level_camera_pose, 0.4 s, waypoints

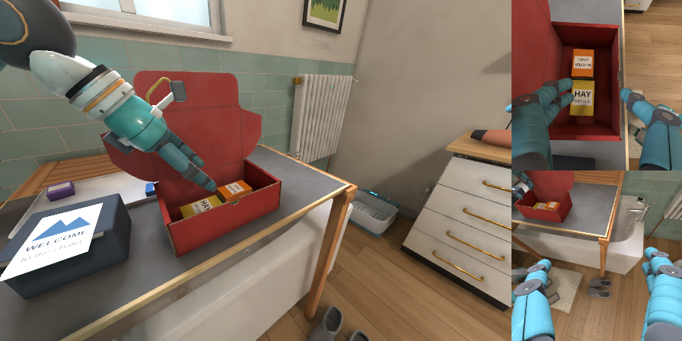R 422 45 255, -60 63 49, 63 0 77, 126, tips 0 -75 146, 12 74 147, -12 74 147. L -101 146 270, 48 82 32, 56 0 -83, 65, tips 0 42 145, 12 -40 147, -12 -40 147. Base. Head 4 27. Camera 280, 0 46 89, 100 0 0
R606511314440563549563500577126t500500500i500500500m500500500 L475536318548582532556500417065t500500500i500500500m500500500 B500500500 E500500

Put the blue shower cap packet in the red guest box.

L448535303560570539554500416066
